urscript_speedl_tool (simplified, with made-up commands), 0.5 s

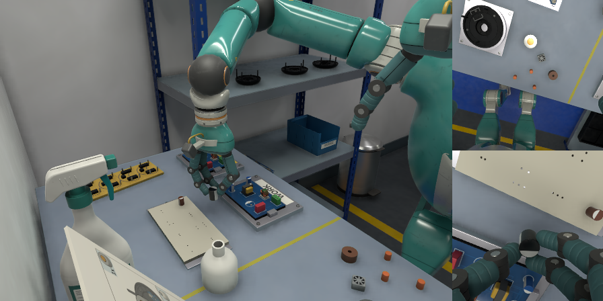R -34 371 578, 0 100 0, -87 0 50, 7, tips 0 -14 145, 12 16 147, -12 5 145. L 219 154 338, 0 100 0, -73 0 68, 126, tips 0 75 145, 12 -74 147, -12 -74 147. Camera 435, -1 44 90, 100 3 0

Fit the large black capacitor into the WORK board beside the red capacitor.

right: speedl(in_tool([-0.048, -0.073, 0.005, -0.01, 0.00, -1.46]), a=5)
right: rq_move(255)
right: set_thumb([0.000, 0.000, 0.000])
right: set_index([0.000, 0.000, 0.000])
right: set_middle([0.000, 0.000, 0.000])
left: speedl(in_tool([0.000, 0.000, 0.000, 0.00, 0.00, 0.00]), a=5)
left: rq_move(0)
left: set_thumb([0.000, 0.000, 0.000])
left: set_index([0.000, 0.000, 0.000])
left: set_middle([0.000, 0.000, 0.000])
